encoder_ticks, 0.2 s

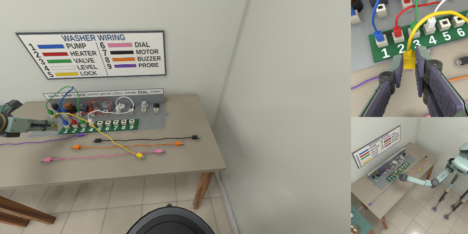R joints -90 89 74 60 67 75 49, 698 521 136, 65 -21 -73, -30 -95 1, 17. Torso joints 601. Base. Head -5 42. Camera 239 -7 554, 74 -6 -67, -9 -100 0
1019,3058,2887,2736,2811,2902,2603,17,601,0,0,2048,1992,2525

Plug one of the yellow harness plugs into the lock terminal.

1022,3012,2870,2772,2838,2741,2521,0,601,0,0,2048,1990,2525
